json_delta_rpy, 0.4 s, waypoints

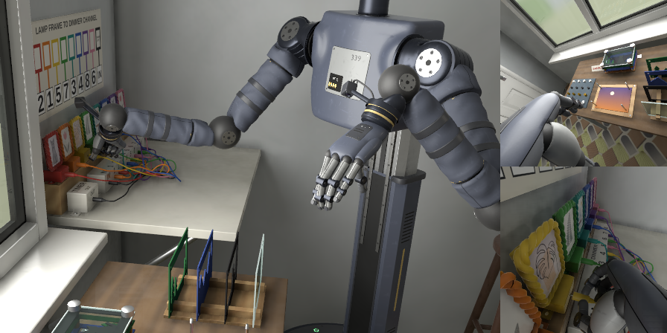R 544 -549 92, 33 -37 -87, -75 -66 0, 0, tips 17 36 106, 19 56 108, 7 45 63, -10 43 56, -22 42 51. L 422 292 260, 0 0 -100, -100 0 0, 96, tips 15 12 123, 21 -106 124, 4 -106 125, -13 -107 122, -28 -104 102. Base. Camera 1149 934 646, -59 -74 -34, -79 61 5

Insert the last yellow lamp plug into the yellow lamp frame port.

{"right": {"position": {"x": 6.4, "y": -6.3, "z": 0.2}, "rotation": {"roll": 0.0, "pitch": 0.1, "yaw": -2.8}, "thumb": {"thumb_x": 3.2, "thumb_y": 16.7, "thumb_z": -9.7}, "index": {"index_x": 3.3, "index_y": -16.9, "index_z": -11.1}, "middle": {"middle_x": 0.0, "middle_y": -0.8, "middle_z": 0.6}, "ring": {"ring_x": -0.1, "ring_y": -0.5, "ring_z": 0.0}, "little": {"little_x": 0.6, "little_y": -0.8, "little_z": 0.7}}, "left": {"position": {"x": 1.1, "y": -1.3, "z": -0.1}}, "base": {"forward": 0.1, "left": 0.0, "turn_left": 0.0}}
